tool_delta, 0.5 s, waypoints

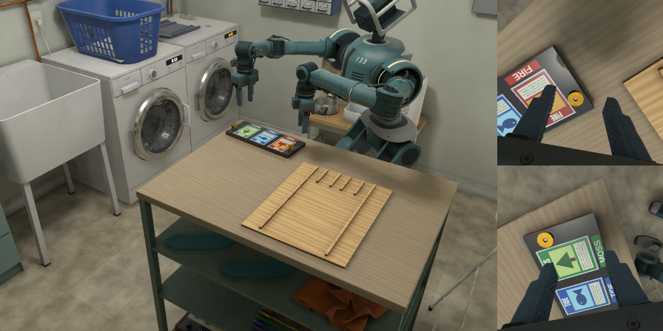R -10 747 1671, 1 100 0, 69 0 72, 50. L 203 761 1475, 0 100 0, 14 0 -99, 50. Base. Camera 875, 0 53 85, 100 -1 0

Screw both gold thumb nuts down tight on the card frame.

R499505496499500500500 L520499483500501500500 B500500500
